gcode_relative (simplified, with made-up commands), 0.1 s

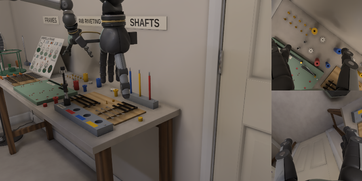R 483 -372 274, 0 0 -100, 0 100 0, 126, tips 0 -75 145, 23 74 147, 0 74 147, -23 74 147. L 502 592 198, 20 32 -93, 81 -58 -3, 126, tips 0 75 145, 23 -101 130, 0 -74 147, -23 -101 130. Base. Camera 325 -989 465, 30 90 -32, 94 -33 -4

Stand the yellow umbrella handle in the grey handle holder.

T2 G91 G1 X0.3 Y1.7 Z1.0 A0.0 B0.0 C0.0 S117.5
T2 M100 (thumb) 0.0 -3.3 0.1
T2 M100 (middle) 0.0 3.9 0.1
